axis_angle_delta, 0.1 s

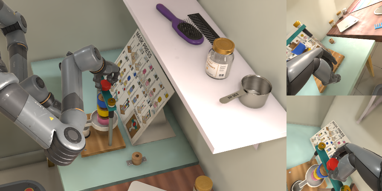R 478 -30 257, -1 0 -100, 85 53 0, 37, tips 16 20 123, 26 74 124, 6 73 124, -13 40 59. L 307 -60 81, -1 0 -100, -91 42 1, 34, tips 17 -21 124, 26 -72 125, 6 -72 125, -13 -40 66. Base. Camera 139 -1202 1350, 29 67 -68, 94 -32 8

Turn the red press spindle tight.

right position: 0.1 0.2 0.2; rotation: -0.02 -0.07 -1.00 6.7; gripper: 2.2; thumb: 0.2 1.0 -0.2; index: 0.0 -0.5 -0.1; middle: 0.0 -0.3 -0.1; ring: 0.0 0.1 -0.2
left position: 0.0 0.1 0.0; gripper: 3.4; thumb: 0.0 0.0 0.0; index: 0.0 0.0 0.0; middle: 0.0 -0.1 0.0; ring: 0.0 0.0 0.0
base: 0.0 0.0 0.0
